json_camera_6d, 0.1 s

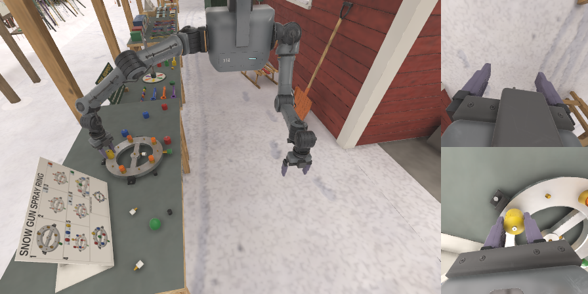R -598 34 1110, 3 72 69, 53 -60 60, 38. L 356 120 999, 3 73 69, -100 8 -4, 94. Base. Camera 832, -3 -73 -69
{"right": {"position": [-0.598, 0.034, 1.110], "rotation": [-0.845, -0.349, 0.406, 0.534, -0.596, 0.600], "gripper": 0.038}, "left": {"position": [0.356, 0.120, 0.999], "rotation": [0.078, 0.683, -0.726, -0.997, 0.075, -0.036], "gripper": 0.094}, "base": [0.000, 0.000, 0.000]}

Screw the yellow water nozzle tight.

{"right": {"position": [-0.598, 0.034, 1.109], "rotation": [-0.488, -0.592, 0.641, 0.872, -0.356, 0.335], "gripper": 0.032}, "left": {"position": [0.355, 0.121, 0.999], "rotation": [0.078, 0.683, -0.726, -0.997, 0.075, -0.036], "gripper": 0.094}, "base": [0.000, 0.000, 0.000]}
